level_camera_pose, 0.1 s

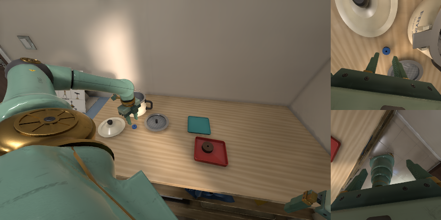R 348 388 26, 0 100 0, 67 0 -74, 110. L -182 512 487, -1 100 -1, 57 1 82, 38. Base. Head 48 42. Camera 577, 0 67 74, 100 0 0
R587597256500600500567500426110 L454628372499600499557501582038 B500500500 E500500

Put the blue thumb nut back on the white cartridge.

R587597257 L454634372 E499500
